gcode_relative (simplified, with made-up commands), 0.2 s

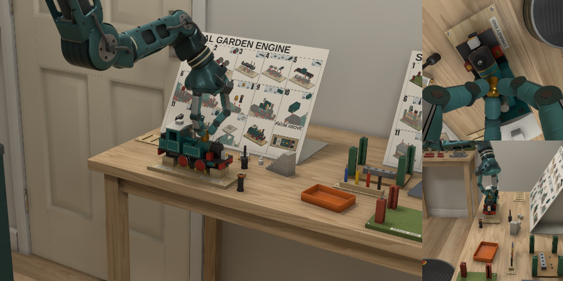R 518 6 916, -1 0 -100, -70 72 1, 11, tips 0 -13 152, 13 7 152, -12 7 152. Base. Camera -600 -1058 1433, 69 64 -33, 69 -73 2

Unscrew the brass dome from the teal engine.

G91 G1 X0.6 Y1.1 Z0.1 A0.0 B0.1 C20.4 S0.0
